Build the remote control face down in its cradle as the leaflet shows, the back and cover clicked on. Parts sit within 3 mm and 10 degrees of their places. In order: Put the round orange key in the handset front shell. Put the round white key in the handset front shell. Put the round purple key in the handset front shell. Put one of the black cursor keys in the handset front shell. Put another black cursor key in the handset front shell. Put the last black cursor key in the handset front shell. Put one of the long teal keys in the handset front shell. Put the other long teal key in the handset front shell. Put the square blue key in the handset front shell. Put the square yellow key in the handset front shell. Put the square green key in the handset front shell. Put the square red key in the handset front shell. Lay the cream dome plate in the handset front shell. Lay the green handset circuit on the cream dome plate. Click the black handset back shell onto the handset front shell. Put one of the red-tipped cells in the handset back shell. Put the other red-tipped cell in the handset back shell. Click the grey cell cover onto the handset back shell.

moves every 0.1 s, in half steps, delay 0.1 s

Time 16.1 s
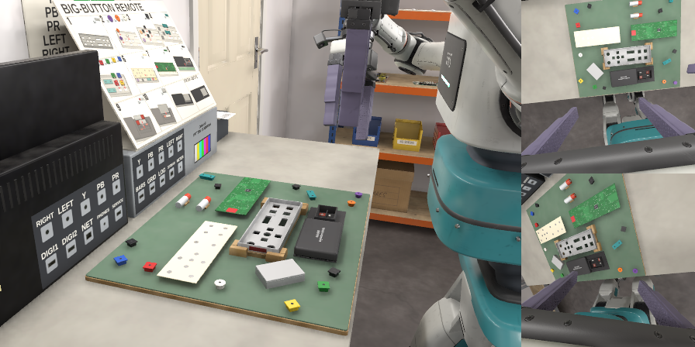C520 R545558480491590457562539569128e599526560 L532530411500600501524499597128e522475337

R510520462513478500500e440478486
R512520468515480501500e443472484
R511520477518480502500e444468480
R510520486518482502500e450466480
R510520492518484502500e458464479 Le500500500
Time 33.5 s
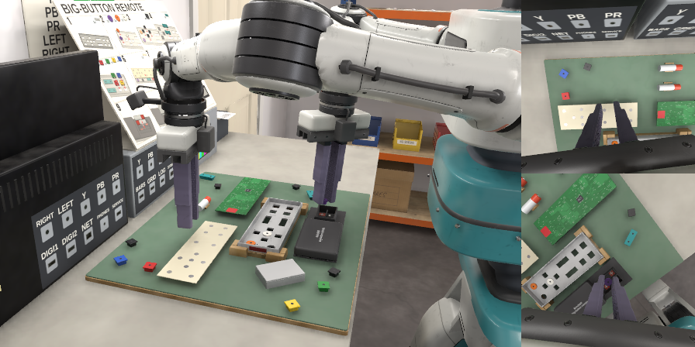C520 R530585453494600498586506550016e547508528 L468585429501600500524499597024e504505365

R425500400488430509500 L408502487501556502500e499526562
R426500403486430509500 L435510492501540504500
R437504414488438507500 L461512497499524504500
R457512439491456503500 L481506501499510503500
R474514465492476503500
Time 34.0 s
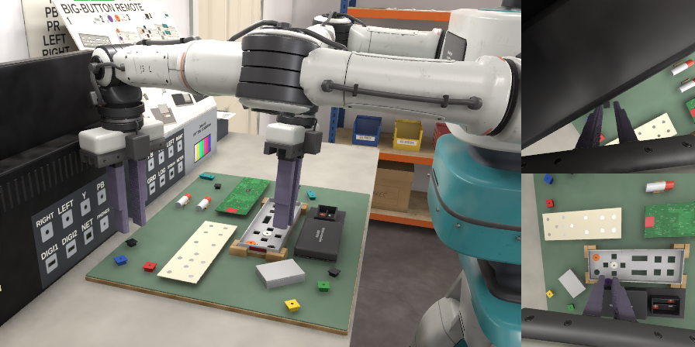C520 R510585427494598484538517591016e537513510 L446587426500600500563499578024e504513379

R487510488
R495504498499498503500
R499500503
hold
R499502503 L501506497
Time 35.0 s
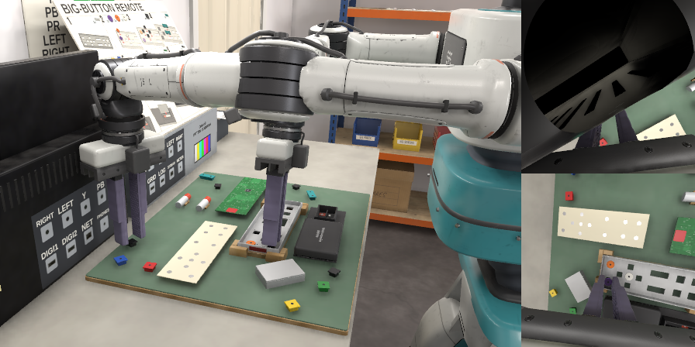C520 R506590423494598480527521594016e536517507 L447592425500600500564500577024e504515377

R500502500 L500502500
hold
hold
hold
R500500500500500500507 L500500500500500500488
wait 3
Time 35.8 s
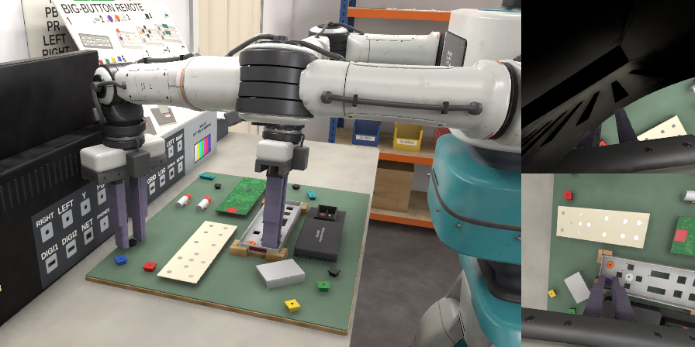C520 R506591423494598480527521594023e536517507 L447593425500600500564500577017e504516377

hold
R500490500 L500488500
R500476500 L502472499500500500497
R502472512502502499500 L513462500500498500500
R505478530502506499500 L529464502500494500500
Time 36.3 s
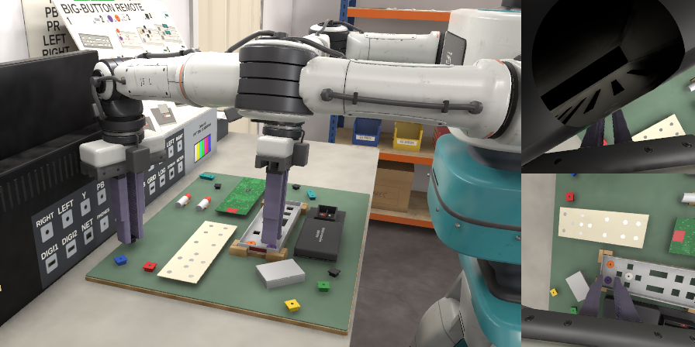C520 R506588423494598480527521594023e536516507 L447590425500600500564500577014e504514376

R509486560504512499500 L556476507500488500500e500468453
R514496591508518497500 L586492509500482500500e503466439
R517500611509520497500 L608500510500478500500e505472438
R520500620509522495500 L617500511499476498500e507476450
R521500622509524495500 L619500512501476497500e508476463
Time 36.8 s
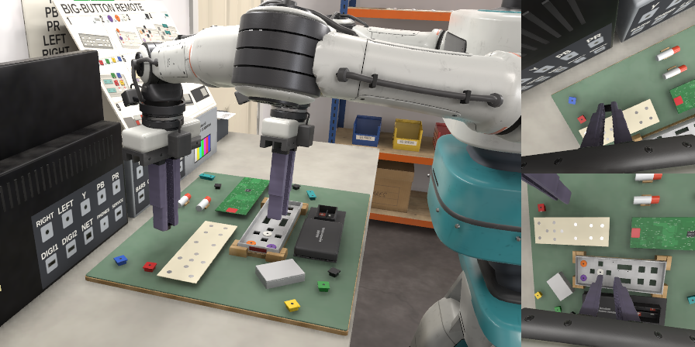C520 R510585445493599487541515590023e545512526 L468585427499600500551501586014e504504360

R522502624511524494500 L620502514501476497500
R521500622511524494500 L615500511499476498500
R521500622510524492500e565488568 L606500510499476498500
R520500618510524492500 L582506508501482497500
R519502610511522494500 L553514506501490497500
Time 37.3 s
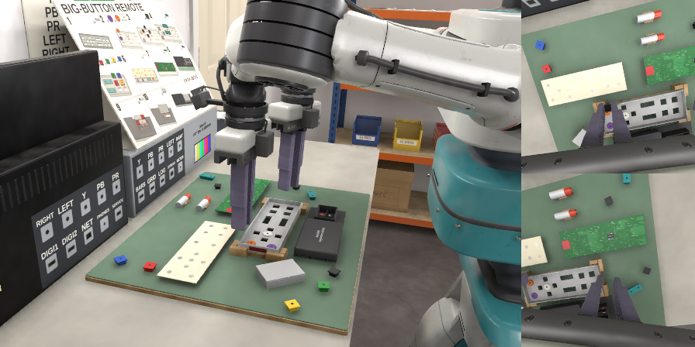C520 R517585475496600495559507580023e559510542 L496585429499600500533501594014e506500356

R515506582507516495500 L527514503
R508512552505510496500 L509506501499498498500
R503512526 L500502500
hold
R500500500
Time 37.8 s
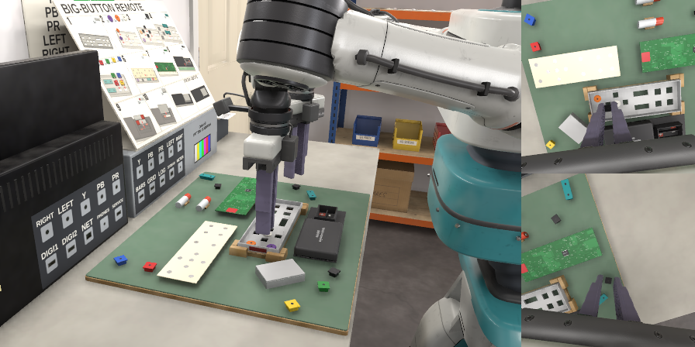C520 R521587495500600500569500572023e570511550 L504587429499600500528500596014e506501356

hold
hold
hold
R506516494500504500500 L500510500
R511532490500506500500 L500518500e498504507
R508532493 L500518500e499502503
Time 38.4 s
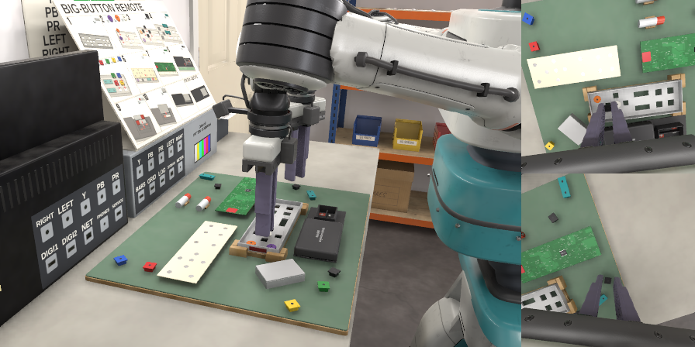C520 R522589494500600500571500571023e570512550 L504589429500600500528500596014e505501356

R504522499 L498512501
L500508500
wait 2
R500500500
R500500500500500500489 L500500500500500500509
hold
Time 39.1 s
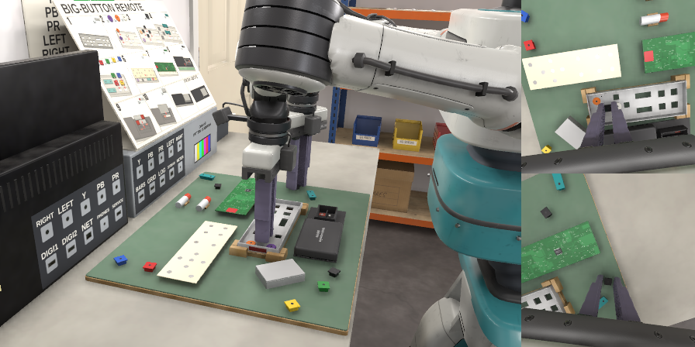C520 R522593493500600500571500570023e570514550 L504591429500600500528500596014e505502357

hold
hold
hold
hold
R500498500 L500498500
R500484500500500500497 L500484500
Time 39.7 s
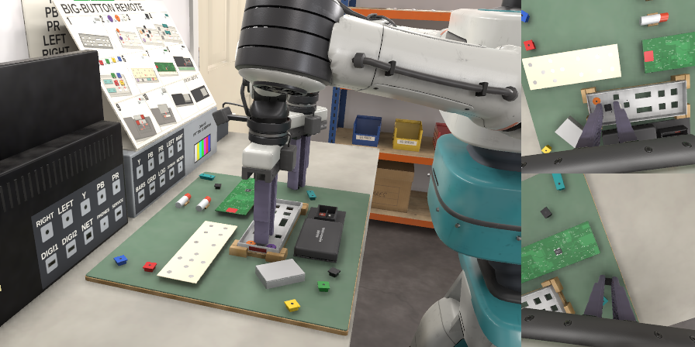C520 R522593493500600500571500570014e570514550 L504591429500600500528500596023e505502357

R499470498 L503472497
R495464487500496500500 L513472489500506500500
R492466467500492500500 L527478480500514500500
R483478436500484500500e450482461 L553488459500526500500
R476494411500476500500 L578496440500536500500
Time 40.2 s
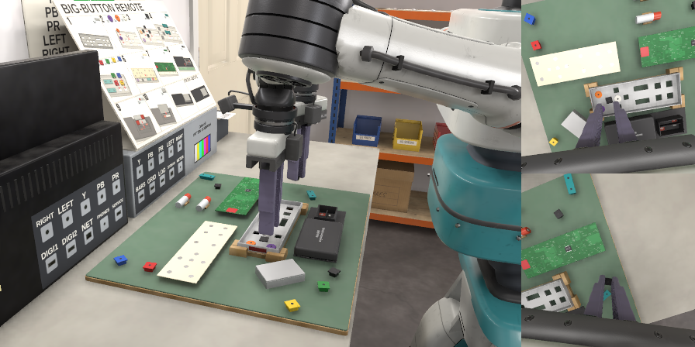C520 R521586490500600500569500572014e568511549 L507585427500600500533500594023e506499354

R472500393500470500500 L588500432499540498500e520492444
R471500385500470500500 L585502435499540498500e521492448
R471500385500470500500 L565508451499530498500
R471500385498470501500 L540512469499518498500
R473500391498470501500 L519510487
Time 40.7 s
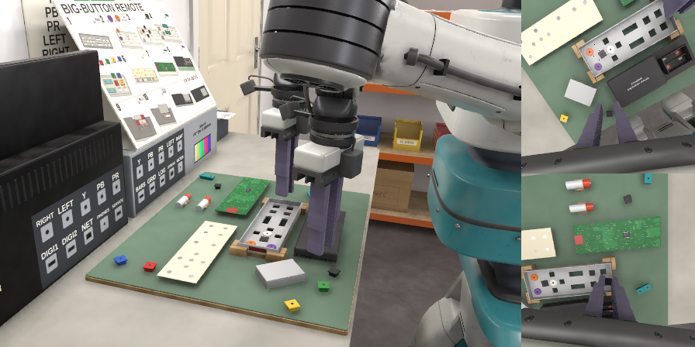C520 R513585462501600501548499588014e546510528 L527585410499600501562500579023e511498339

R474502401498472501500 L508504497497504499500
R480508427499480503500
R488514455499488503500 L498500501500500500500
R493510481
L500500500
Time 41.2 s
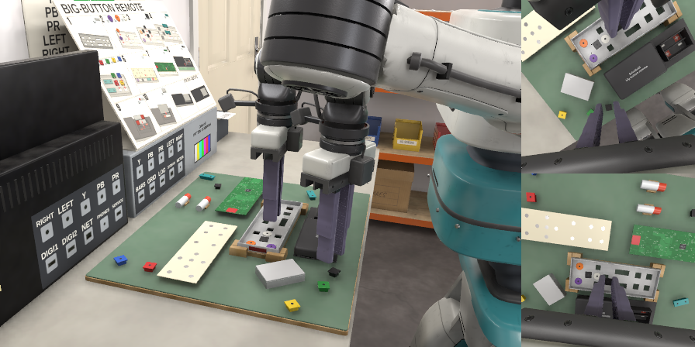C520 R507587439500600501528499596014e536512507 L529587408500600500565500576023e511498339

hold
hold
R501510502 L505516496
R500520500 L510532492500502500500
R500520500 L507530495
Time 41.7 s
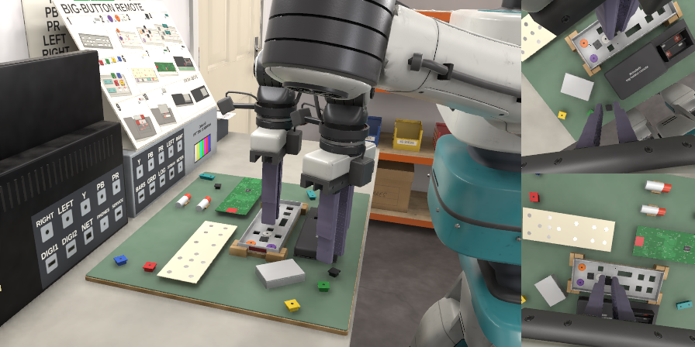C520 R506588438500600500528500596014e536512507 L530588408500600500565500576023e511499338

R500514500 L502520499
L500510500
L500504500
R500500500
hold
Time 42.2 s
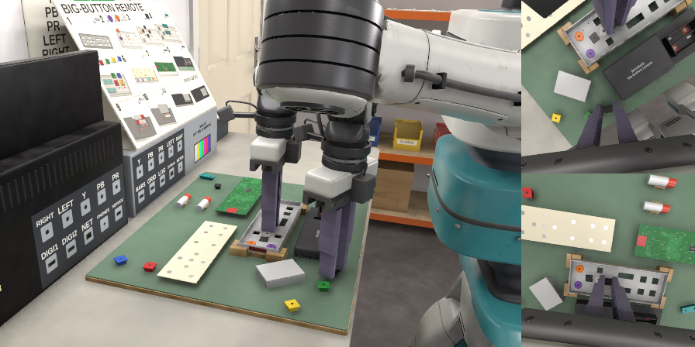C520 R506591438500600500528500596014e536514507 L530593407500600500566500575023e510502339

R500500500500500500509
hold
hold
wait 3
R500498500
R500486500
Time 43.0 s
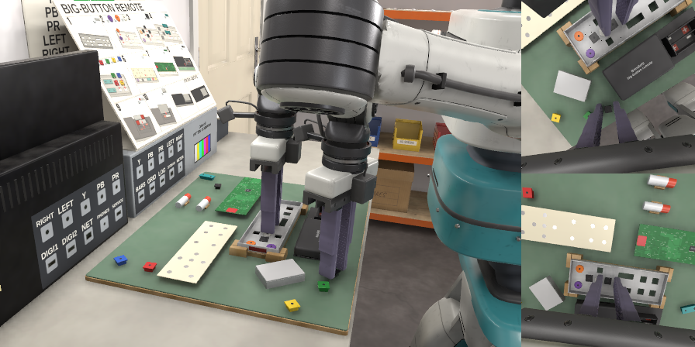C520 R506591438500600500528500596023e536514507 L530593407500600500566500575023e510502339

R499472503500502500500
R492472514500512500500
R483478530500524500500
R466488559500546500500e514486538
R451496586500566500500
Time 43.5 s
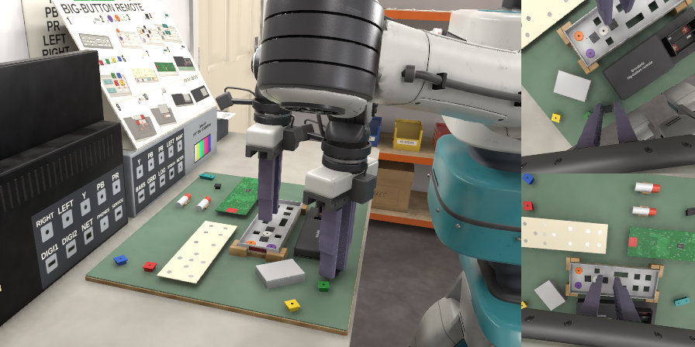C520 R505586442500600500536500593023e537511509 L530593407500600500566500575023e510502339

R441500602499578498500
R439502607499584498500
R440502609500586500500
R439502607501586502500
R440500603503582501500
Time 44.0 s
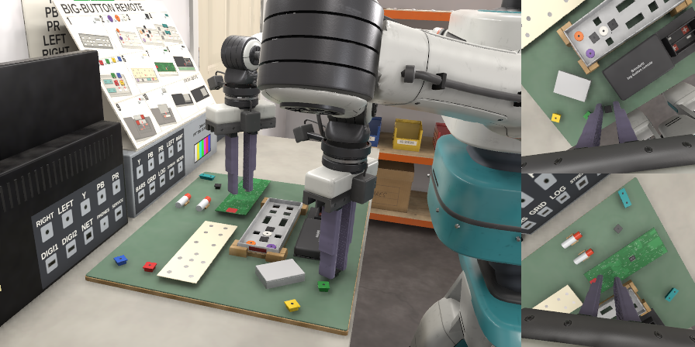C520 R490585469501600499589500545023e543511522 L530593407500600500566500575023e510502339

R445500595502572499500
R461506569500552500500
R477512542501534502500
R488508519501516502500
hold
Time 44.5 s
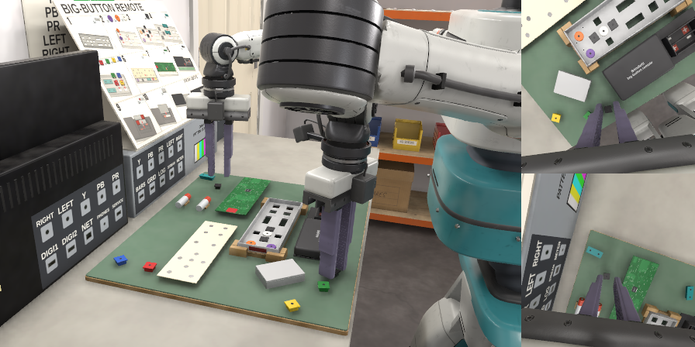C520 R479587491501600499599499488023e545513526 L530593407500600500566500575023e510502339

hold
hold
hold
hold
R500518494500488500500
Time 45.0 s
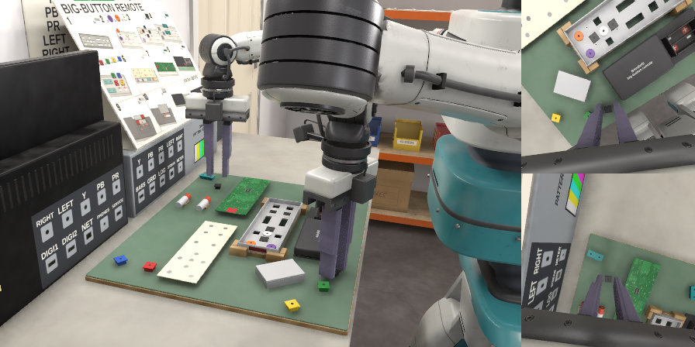C520 R478587492500600499599500486023e545513526 L530593407500600500566500575023e510502339

R500532487500478500500
R500532489502484499500
R501520496
R502512499
R500504500
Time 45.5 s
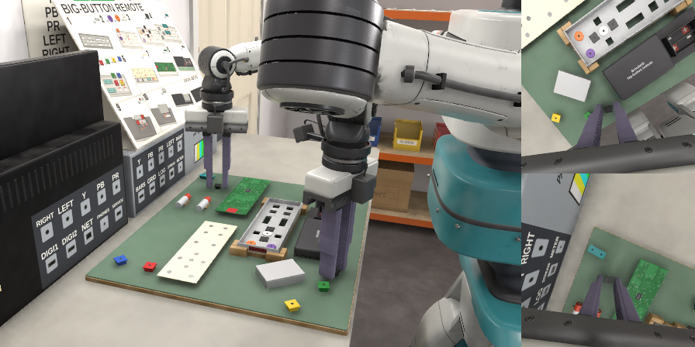C520 R478593490500600500600500497023e544516525 L530593407500600500566500575023e510502339

hold
hold
hold
hold
R500500500500500500489
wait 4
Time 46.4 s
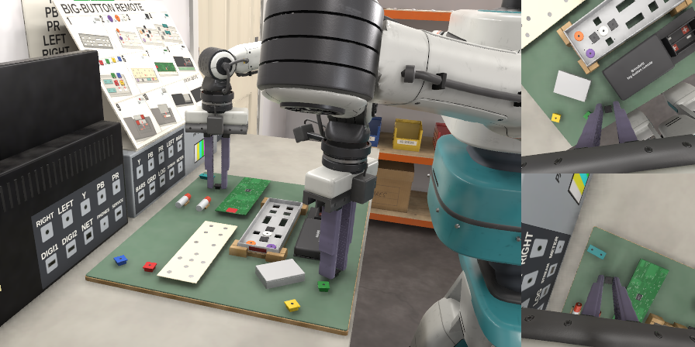C520 R478593490500600500600500497014e544516525 L530593407500600500566500575023e510502339

hold
R500492500
R500476500500500500497
R504464492498494501500
R510464479500484500500
R521472454500468500500
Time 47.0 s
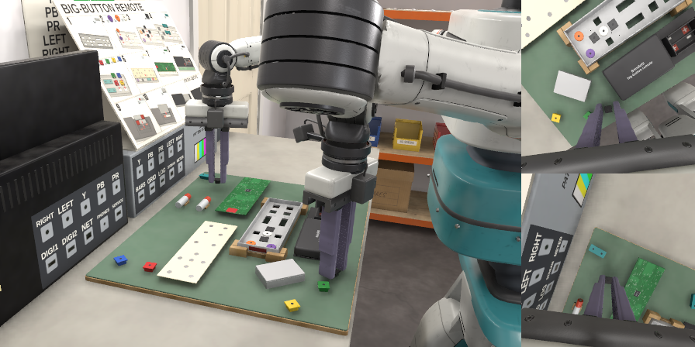C520 R479589489500600500600500498014e544514525 L530593407500600500566500575023e510502339

R533486422500446500500e491482482
R543498401500432500500e485486471
R550500392500424500500e483494466
R553502387500422500500e480502458
R550500386500420500500
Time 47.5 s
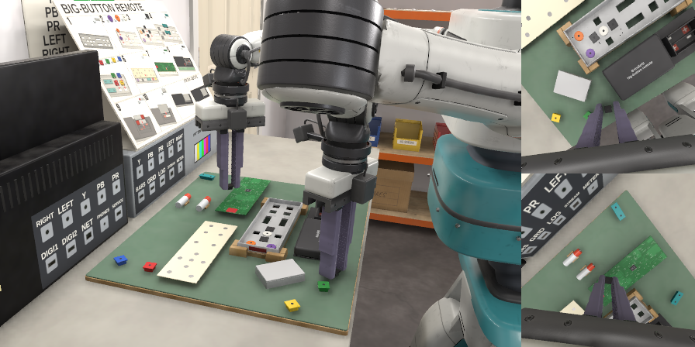C520 R487585468500600500588500548014e541510520 L530593407500600500566500575023e510502339

R549500389499422498500
R549500395499428498500
R539504415500442500500
R526512444500460500500
R514514469497478499500
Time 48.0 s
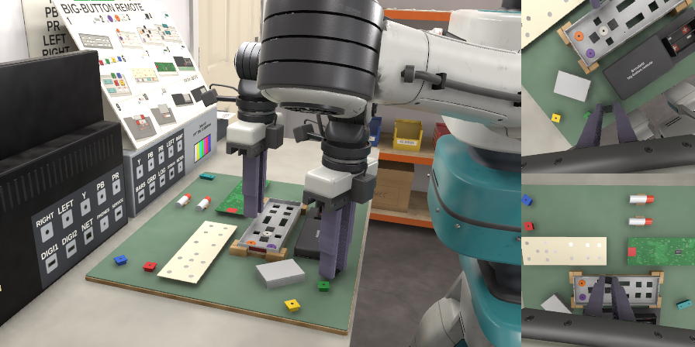C520 R499586439500600501537499593014e535511504 L530593407500600500566500575023e510502339

R504508488498492501500
hold
hold
hold
R499510503
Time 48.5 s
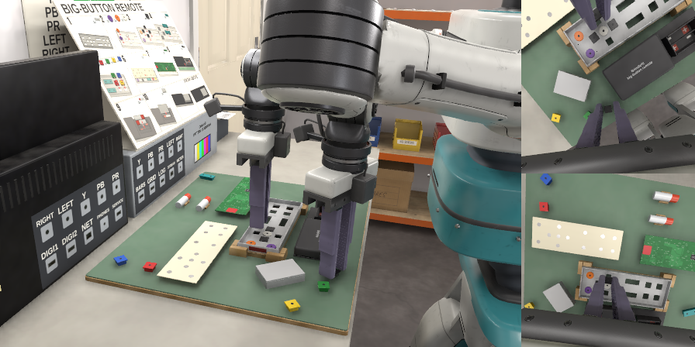C520 R501587435499600500527500596014e534512502 L530593407500600500566500575023e510502339

R498518501
R500520500
R500514500
hold
R500502500
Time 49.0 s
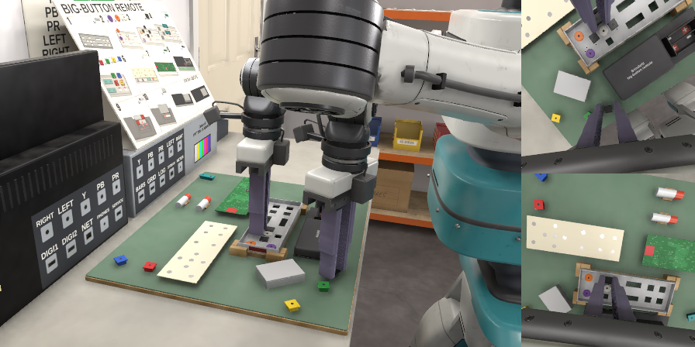C520 R501591435500600500528500596014e534514502 L530593407500600500566500575023e510502339

hold
hold
R500500500500500500530 L500500500500500500489
hold
hold
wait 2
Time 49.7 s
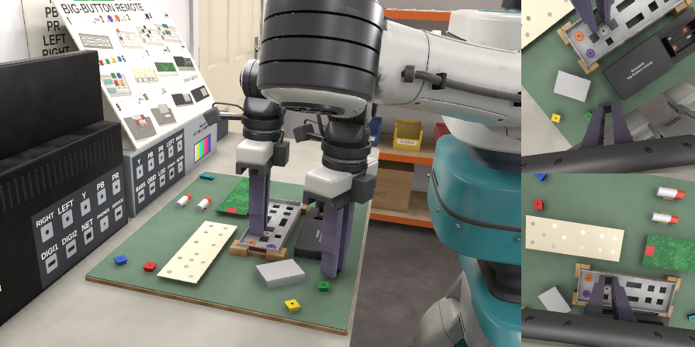C520 R501591435499600500528500596033e534514502 L530593407500600500566500575014e510502339

hold
R500496500 L500500500500500500497
R500484500
R499472503500502500500 L500498500
R493472515500510500500 L500484500
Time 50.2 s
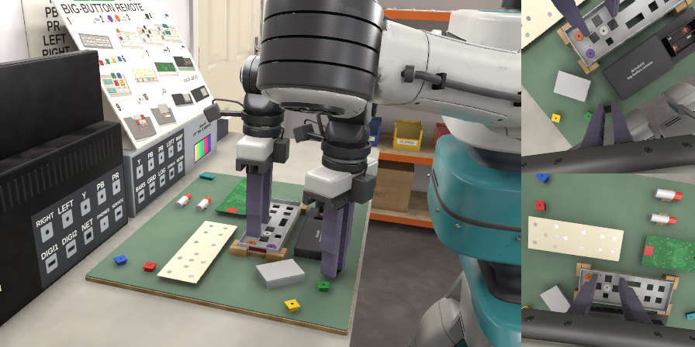C520 R501588435499600500528500596044e534513502 L530593407500600500566500575014e510502339

R484480533499522498500 L499470503
R471488566499544498500 L490464512500494500500
R458496594500564500500 L475466526500486500500
R451500611500576500500 L453480553500474500500e487484545
R447500617500582500500 L434494575500462500500e478492568
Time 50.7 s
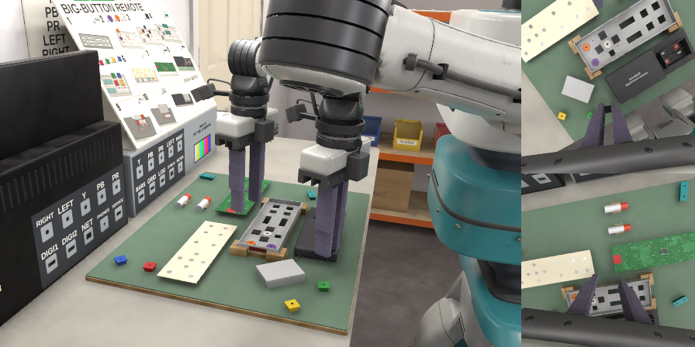C520 R494585452500600500562500578044e537511511 L527585412500600500560500580014e510499340

R446502620500582500500 L426500582500458500500e478500574
R446502622500582500500 L429502579500460500500e482506573
R446500620502582499500 L445508560501470502500e488508553
R446500620502580499500 L467514538503480501500e493510532
R447500613500578500500 L485512516503490501500
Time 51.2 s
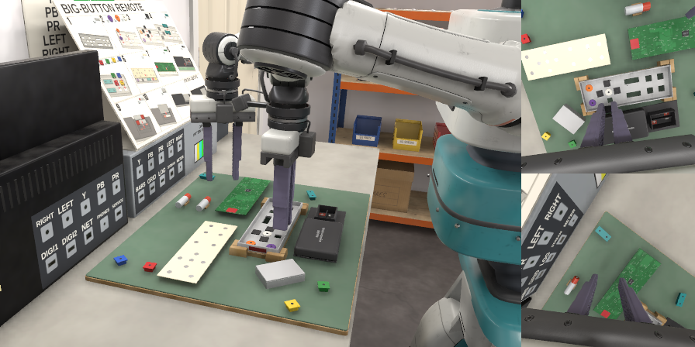C520 R480585485501600499599499511044e544512524 L511586431500600499530500595014e506498358

R452500603501570502500 L493504505
R465506574503552501500
R480512545503532501500
R490510519 L502500499
R496504506501502502500
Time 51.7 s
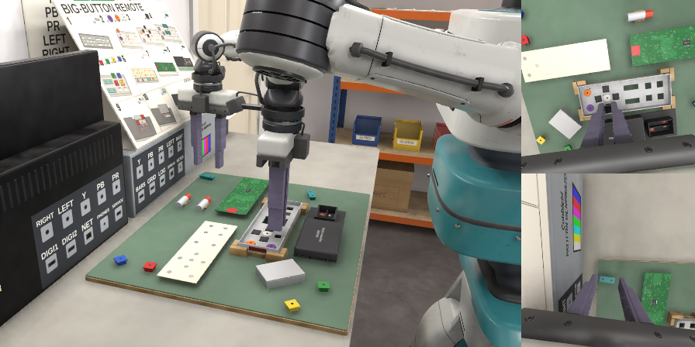C520 R472587506500600499592499461044e544514525 L509587433500600500528500596014e505499360

hold
hold
hold
R499516492 L500510500
R498530484 L498520501
R498532488 L498520501
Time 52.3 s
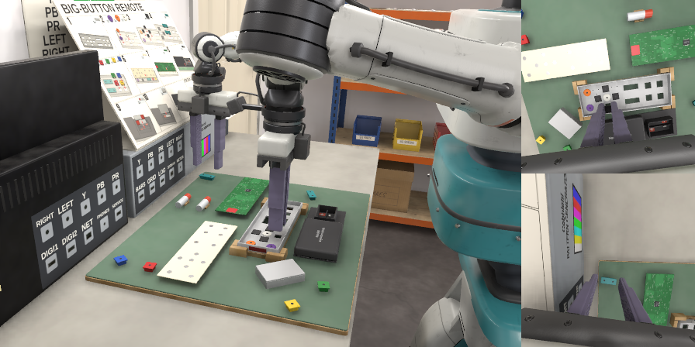C520 R471589505500600499592500462044e544515524 L509588433500600500528500596014e505501360

R499522496 L500514500
R500510500
hold
hold
R501500502499500498489 L500500500500500500511
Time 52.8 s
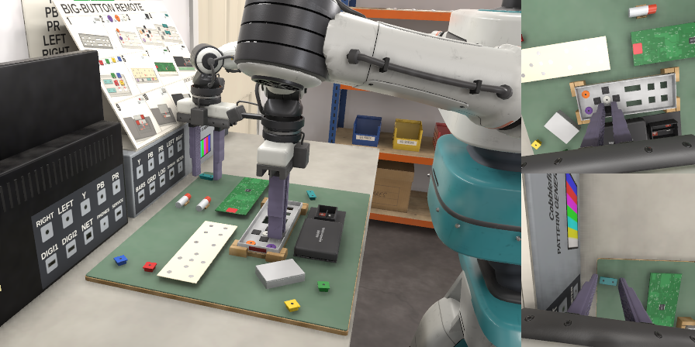C520 R471593504500600500592500462044e543517524 L509591433500600500528500596014e505502361

hold
R500502500
hold
R500502500500500500497
hold
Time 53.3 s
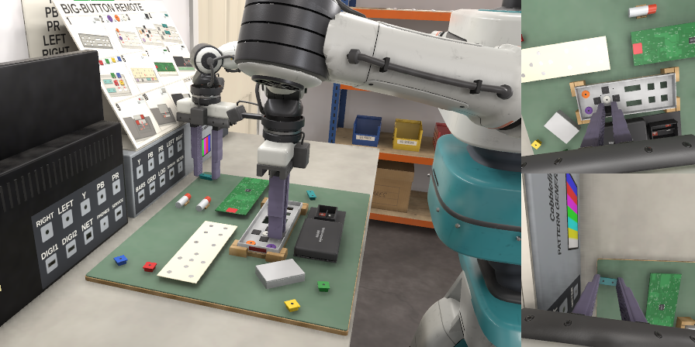C520 R471593504500600499592500462035e543517523 L509591433500600500528500596014e505502361

hold
hold
R500500500 L500498500
R500486500 L500486500
R501470497 L497472499
R509462488500490500500 L485470495500504500500
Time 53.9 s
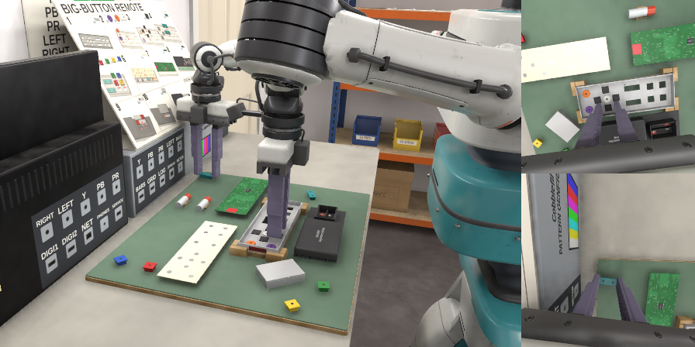C520 R471591504500600499592500462035e543516524 L509589433500600500528500596025e505501360

R518466474500476500500 L471478489500510500500
R533480450502456499500 L441490479499516498500
R545492426500436500500 L415498471500524500500
R555500412500424500500e504488505 L402502465500528500500e501510480
R560500408499420498500 L395500462498530501500
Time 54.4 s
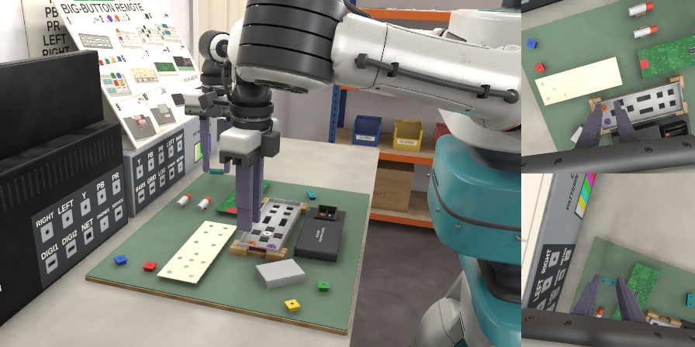C520 R480585488499600500600501508035e545511526 L491585427501600500544499590025e506502355

R564500407499418498500 L393498462498532501500
R562500407499418498500 L393502462501532502500
R561500405499418498500 L393502462501532502500
R561500405499418498500 L393500462501532502500e494512524
R559502410499422498500 L398500465499530503500
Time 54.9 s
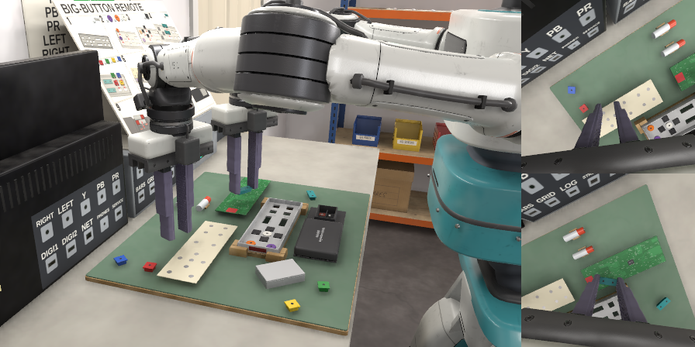C520 R495585465500600500570500571035e543510523 L465585418501600500566499575025e505506355

R554502421499430498500 L405500468499526503500
R538508441500448500500 L430506479499520503500
R523512464500468500500 L457512488499514503500
R511508483499486498500 L481510494
hold
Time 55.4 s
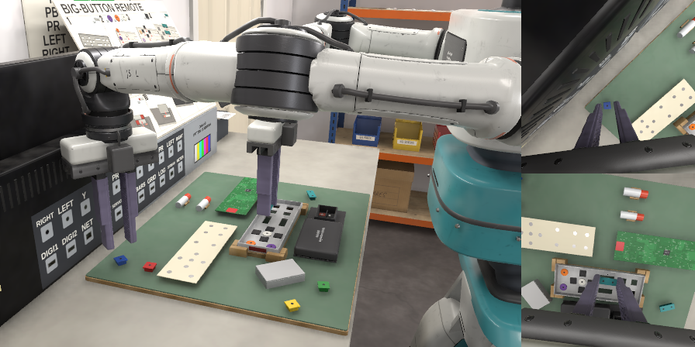C520 R505587448500600501528499596035e539511515 L446587412501600500579500561025e503511365

R500500500 L498500501501500502500
hold
R500502500 L501502502
R498512501 L503516497500502500500
R498520501 L507530491500504500500
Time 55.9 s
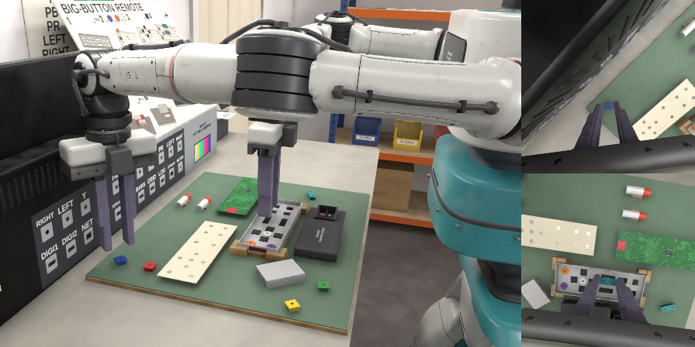C520 R505587448500600500528499596035e539512514 L445587412500600500580500561025e503511365

R498520501 L504530494
R500514500 L501522497
hold
R500502500
L500500500
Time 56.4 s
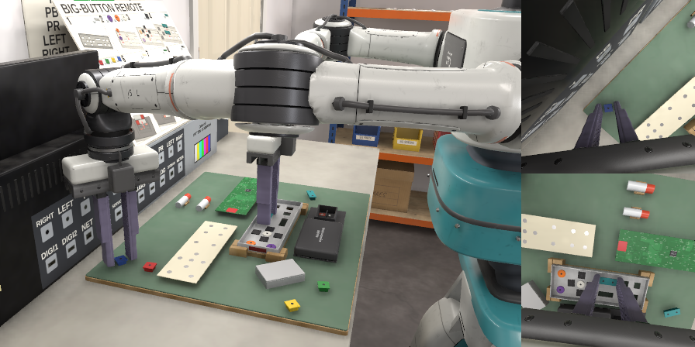C520 R505591448500600501528499596035e539514514 L446593411500600500580500559025e503514363

hold
R500500500498500501509
hold
hold
hold
hold
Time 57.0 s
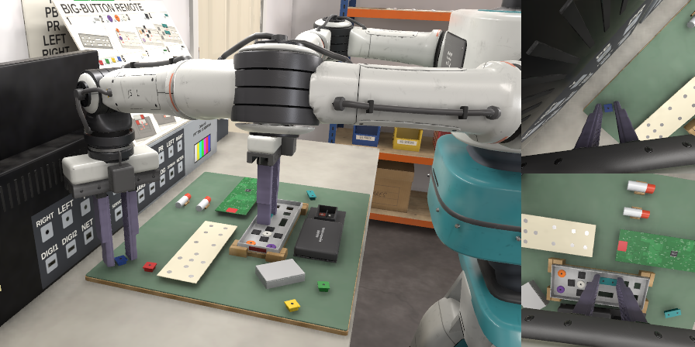C520 R505591448500600500528500596043e539514515 L446593411500600500580500559025e503514363

hold
R500498500
R500484500
R501470502
R507472512502496499500
R518480525500492500500
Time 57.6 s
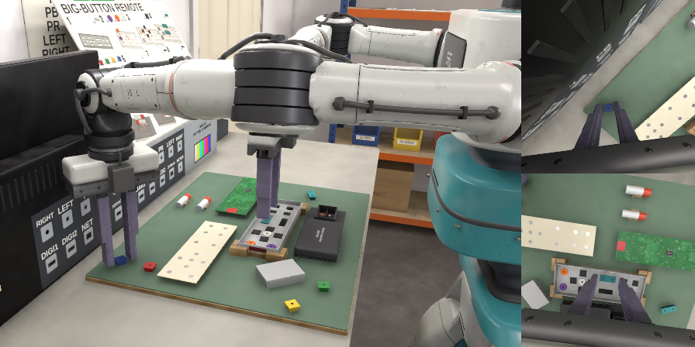C520 R505587449500600500527500596044e539512515 L446593411500600500580500559025e503514363

R533490550500484500500
R546496575500476500500e543486576
R556500588500472500500e554490585
R558500589500470500500
R557500588502470499500
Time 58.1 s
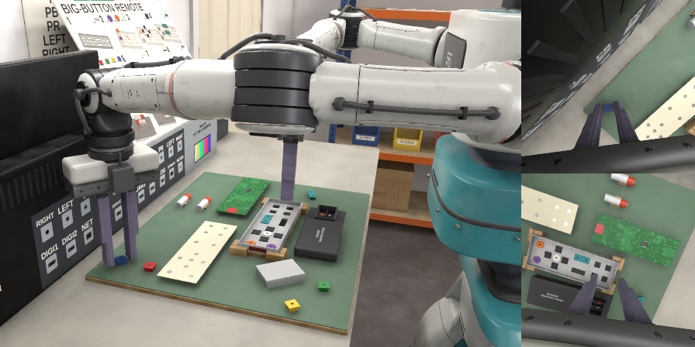C520 R517585466499600500508500600044e549509531 L446593411500600500580500559025e503514363

R553502581501474497500
R538508558501482497500
R524514536501488497500
R511510517502494499500 L500500500
hold
